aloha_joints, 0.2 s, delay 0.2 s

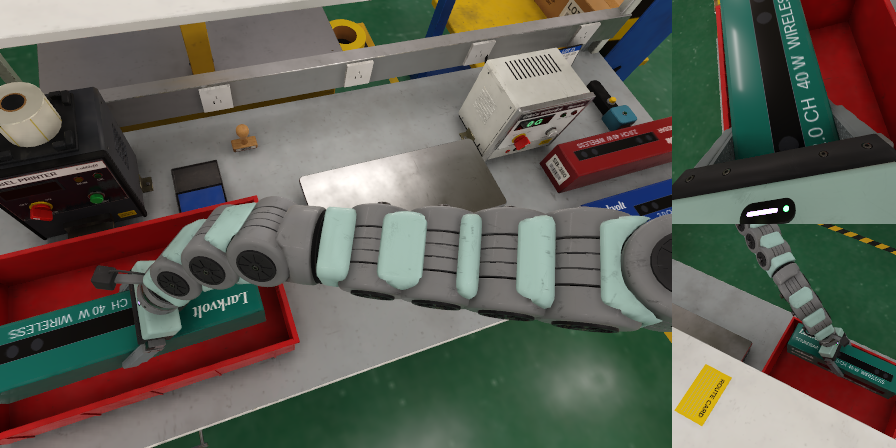R joints 11 20 12 3 35 -16 -42, 811 -311 152, 57 -4 -82, -8 -100 0, 99. Torso joints 462. Base. Camera 620 -76 867, -26 -36 -90, -91 40 11
[0.190, 0.350, 0.206, 0.056, 0.619, -0.271, -0.736, 0.90, 0.462, 0.000, 0.000, 0.000]

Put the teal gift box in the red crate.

[0.169, 0.346, 0.221, 0.067, 0.622, -0.282, -0.715, 0.81, 0.420, 0.000, 0.000, 0.000]
